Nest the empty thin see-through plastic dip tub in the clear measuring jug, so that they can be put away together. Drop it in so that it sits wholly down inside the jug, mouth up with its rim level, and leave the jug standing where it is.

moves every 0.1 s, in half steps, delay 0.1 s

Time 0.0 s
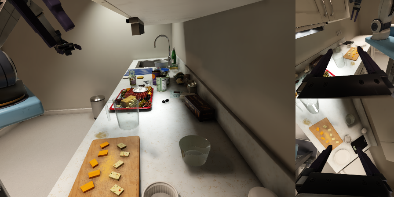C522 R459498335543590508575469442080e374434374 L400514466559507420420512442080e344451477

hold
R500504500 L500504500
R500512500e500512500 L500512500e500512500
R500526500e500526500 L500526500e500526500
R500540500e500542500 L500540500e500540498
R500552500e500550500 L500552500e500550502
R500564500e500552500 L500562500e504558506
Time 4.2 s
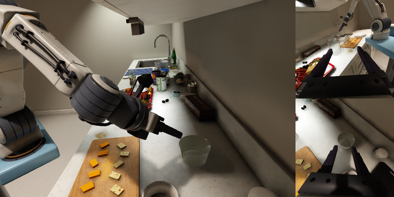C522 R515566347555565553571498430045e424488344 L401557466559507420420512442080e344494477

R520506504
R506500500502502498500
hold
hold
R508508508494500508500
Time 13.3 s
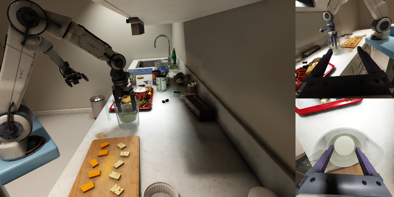C522 R469587424505599513594500465070e414483383 L400557466559507420420512442080e344494477

hold
hold
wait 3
R500504500500500500490
R500504500500500500490
R500504500500500500490
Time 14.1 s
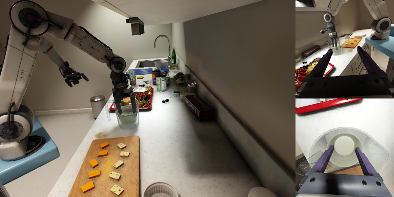C522 R469589424505599513594500465064e415484383 L400557466559507420420512442080e344494477

R500500500500500500490
hold
hold
R500494500
R500472502508500496500
R502442504518500494500
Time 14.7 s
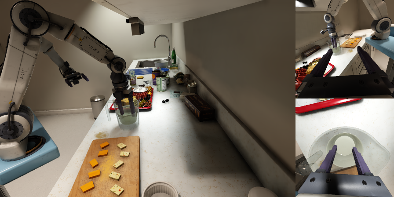C522 R469590424505599513594500465050e416484383 L400557466559507420420512442080e344494477

R502412504528500490500
R502396502534500488503
R500392496538500485500
R496396488540500485506
R492408478540500485500
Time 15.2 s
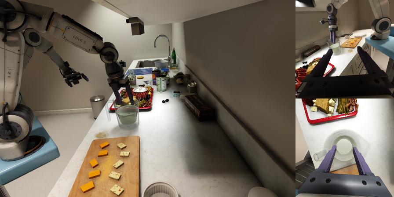C522 R470572424512594532594500465053e404479374 L400557466559507420419512442080e344494477

R488418470540500485509
R485430460540500483500
R483440454540500483508
R481446452540500485500
R483450454538500485504
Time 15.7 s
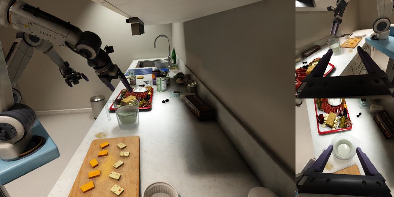C522 R467555417522579558594500465076e388476365 L400557466559507420419512442080e344494477

R485458462530500488500
R490468470522500490500
R494480482514500496500
hold
R498498498
